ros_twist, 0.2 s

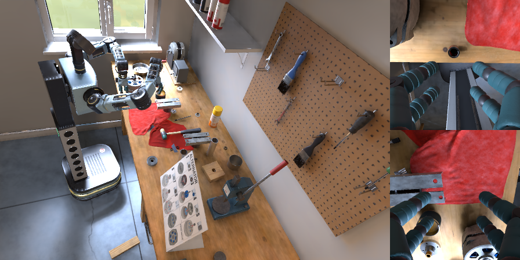R 462 -174 201, 0 0 -100, -96 29 0, 58, tips 19 -37 131, 19 38 131, -19 38 131, -19 -38 131. L 308 -14 111, 0 0 -100, -21 -98 0, 42, tips 19 29 131, 19 -28 131, -19 -29 131, -19 29 131. Base. Camera -183 -1329 1281, 48 49 -72, 83 -53 19

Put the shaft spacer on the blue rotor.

right_twist: {linear: {x: 0.000, y: 0.000, z: 0.000}, angular: {x: 0.00, y: 0.00, z: 0.00}}
right_gripper: {position: 0.059}
right_thumb: {thumb_x: 0.000, thumb_y: 0.000, thumb_z: 0.000}
right_index: {index_x: 0.000, index_y: 0.000, index_z: 0.000}
right_middle: {middle_x: 0.000, middle_y: 0.000, middle_z: 0.000}
right_ring: {ring_x: 0.000, ring_y: 0.000, ring_z: 0.000}
left_twist: {linear: {x: -0.003, y: 0.003, z: -0.039}, angular: {x: 0.00, y: 0.00, z: 0.00}}
left_gripper: {position: 0.042}
left_thumb: {thumb_x: 0.000, thumb_y: 0.000, thumb_z: 0.000}
left_index: {index_x: 0.000, index_y: 0.000, index_z: 0.000}
left_middle: {middle_x: 0.000, middle_y: 0.000, middle_z: 0.000}
left_ring: {ring_x: 0.000, ring_y: 0.000, ring_z: 0.000}
cmd_vel: {linear: {x: 0.000, y: 0.000}, angular: {z: 0.00}}
